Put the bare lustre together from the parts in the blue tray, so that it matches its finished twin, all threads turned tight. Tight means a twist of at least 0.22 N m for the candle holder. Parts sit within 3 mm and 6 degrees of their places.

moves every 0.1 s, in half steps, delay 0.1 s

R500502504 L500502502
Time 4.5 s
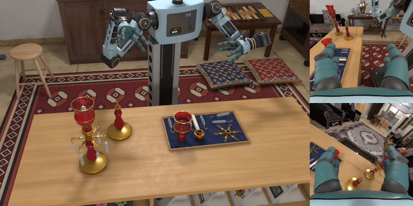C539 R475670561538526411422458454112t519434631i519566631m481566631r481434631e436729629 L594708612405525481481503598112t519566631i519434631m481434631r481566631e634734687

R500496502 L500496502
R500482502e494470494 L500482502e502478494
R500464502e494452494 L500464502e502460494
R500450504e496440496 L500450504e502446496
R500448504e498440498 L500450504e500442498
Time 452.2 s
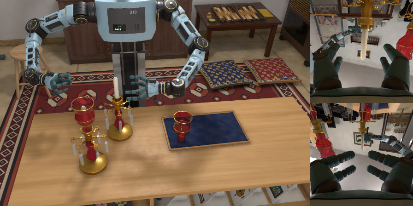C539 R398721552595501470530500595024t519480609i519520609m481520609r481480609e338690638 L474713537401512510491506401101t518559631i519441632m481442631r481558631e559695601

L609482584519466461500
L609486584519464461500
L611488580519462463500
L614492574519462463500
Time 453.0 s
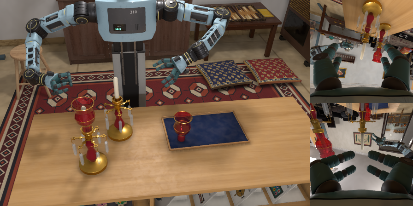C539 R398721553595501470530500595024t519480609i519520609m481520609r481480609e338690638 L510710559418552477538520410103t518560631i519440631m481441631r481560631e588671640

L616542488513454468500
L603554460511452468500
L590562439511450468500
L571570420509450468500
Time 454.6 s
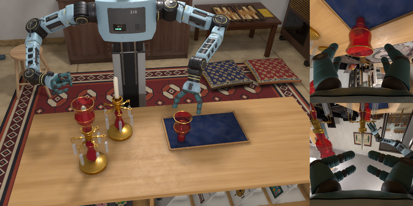C539 R398721552595501470530500595024t519480609i519520609m481520609r481480609e338689638 L539741532478581446593500463104t518560631i519440631m481440631r481560631e584678628

hold
hold
L498502500
hold
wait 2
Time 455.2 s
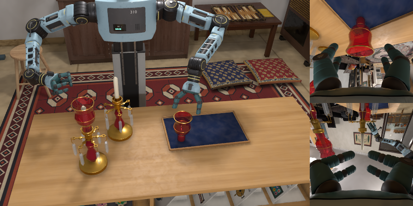C539 R398721552595501470530500595024t519480609i519520609m481520609r481480609e338689638 L538741532479581446593500463104t518560631i519440631m481440631r481560631e584678627

L500504500
L494514494
L490526486
L485536477
L483542473
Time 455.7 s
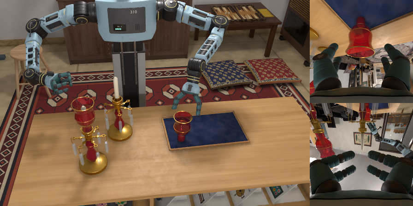C539 R398721553595501470530500595024t519480609i519520609m481520609r481480609e338689638 L538742531478581446593500463104t518560631i519440631m481440631r481560631e584679626

L485546471
L487544474
L491538478
L493530484
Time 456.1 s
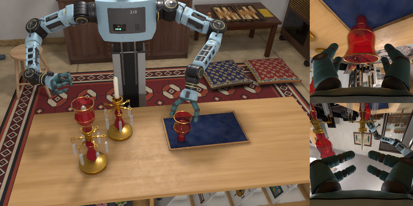C539 R398721552595501470530500595024t519480609i519520609m481520609r481480609e338689638 L535749526478581446593500463104t518560631i519440631m481440631r481560631e581683621

L494520490
hold
hold
Lt500494500i500504499m500506500r500495500
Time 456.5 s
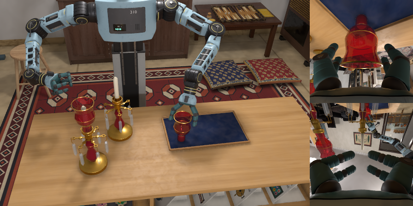C539 R398721552595501470530500595024t519480609i519520609m481520609r481480609e338689638 L534753523478581446593500463104t518560631i519440631m481440631r481560631e579685618

hold
Lt500494500i500504500r500495500
Lt500494500i500505500m500505500r500495500
Lt500494500i500506500m500505500r500495500
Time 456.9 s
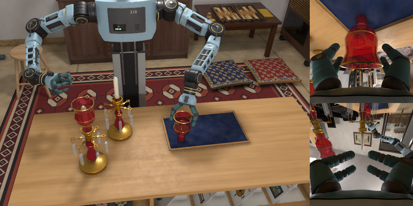C539 R398721553595501470530500595024t519480609i519520609m481520609r481480609e338689638 L534753523479581446593500463094t518554631i519444631m481446631r481555631e579685618

Lt500494500m500505500r500495500
Lt500494500i500505500m500505500r500495500
Lt500494500i500506500m500501500r500499500
Lt500494500i500506500
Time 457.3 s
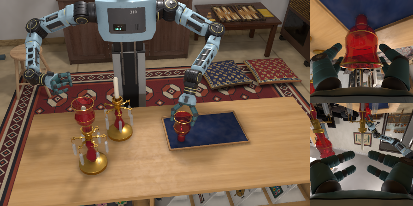C539 R398721552595501470530500595024t519480609i519520609m481520609r481480609e338689638 L534753523479581446593500463081t518546631i519449631m481450631r481551631e579685618

Lt500494500i500506500m500499500r500501500
Lt500494500i500506500
Lt500500501i500506500
Lt500501500i500506500
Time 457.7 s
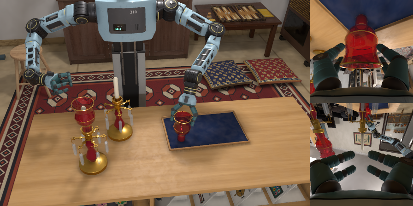C539 R398721552595501470530500595024t519480609i519520609m481520609r481480609e338689638 L534753523479581446593500463069t518541631i519456631m481449631r481551631e579685618

Lt500496500i500504501m500505501r500496501
Lt500490499i500510500m500514501r500487501
Lt500485498i500518498m500521500r500479500
Lt500484498i500521497m500522499r500478499
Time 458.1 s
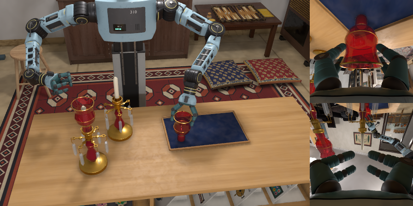C539 R398721553595501470530500595024t519480609i519520609m481520609r481480609e338689638 L534753523479581446593500463066t518540631i519458631m481451631r481548631e579685618

Lm500521500r500481500
Li500521498
Lr500483500
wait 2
L500478502
L500452502498502500500
L498416502500508500500
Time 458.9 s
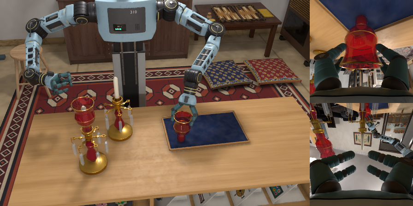C539 R398721552595501470530500595024t519480609i519520609m481520609r481480609e338689638 L534753523479582446593500463064t519540631i519459631m481453631r481546631e579685618

L496388502502514498500
L488370504504524498500e510450496
L476362505504530496500
L462362507506536496500
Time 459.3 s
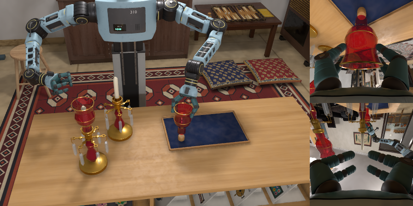C539 R398721553595501470530500595024t519480609i519520609m481520609r481480609e338689638 L534738523476582448591499458064t519540631i519459631m481453631r481546631e581680619

L452364508506538496500
L440366510506540496500
L429372514504540498500
L419376515504540498500
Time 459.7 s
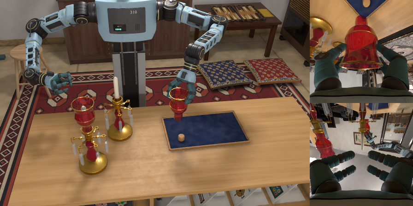C539 R398721552595501470530500595024t519480609i519520609m481520609r481480609e338690638 L527716524469584456581499441064t519540631i519459631m481453631r481546631e580673616

L415380515502540498500
L409386515502540500500
L403390517502540500500
L399396519502540502500e448454440
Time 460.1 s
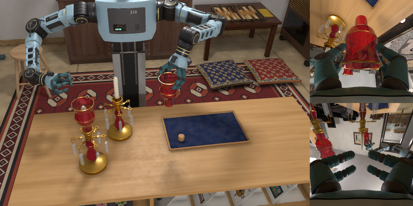C539 R398721552595501470530500595024t519480609i519520609m481520609r481480609e338690638 L514697526461585465566499425064t519539631i519459631m481453631r481546631e576668609

L395400518502540502500
L391406518500540504500
L387410520500540504500
L385416522498540504500
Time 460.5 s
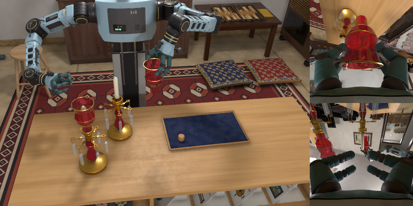C539 R398721552595501470530500595024t519480609i519520609m481520609r481480609e338690638 L497681529454585476549501413064t519539631i519459631m481453631r481546631e567662599

L383420522498538506500
L379428522498538506500
L377436522498538508500
L377450524496536508500
